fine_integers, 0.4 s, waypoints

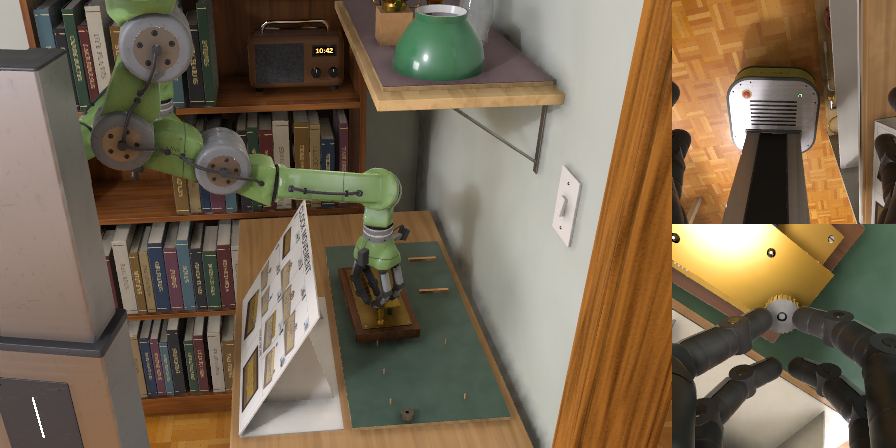R 208 -556 115, 0 0 -100, -61 -79 0, 11, tips 19 -14 145, 18 13 145, -18 10 144, -18 -9 144. L 457 -43 258, 0 0 -100, 0 -100 0, 126, tips 18 74 147, 18 -74 147, -18 -74 147, -18 74 147. Base. Camera -1007 -614 983, 86 10 -50, 11 -99 0
20810,-55581,11494,29730,-10102,10,1124,1854,-1397,14526,1842,1327,14533,-1842,1004,14410,-1842,-934,14426,45713,-4308,25829,-31404,-3,25,12610,1843,7401,14657,1842,-7408,14653,-1842,-7408,14653,-1842,7409,14653,0,0,0

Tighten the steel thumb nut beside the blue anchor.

21449,-54904,10597,26526,-16839,5,0,1813,-458,14291,1842,-27,14126,-1842,96,14138,-1842,21,14155,45707,-4250,25849,-31409,-2,12,12610,1843,7401,14657,1842,-7408,14653,-1842,-7408,14653,-1842,7409,14653,-2,-2,-1
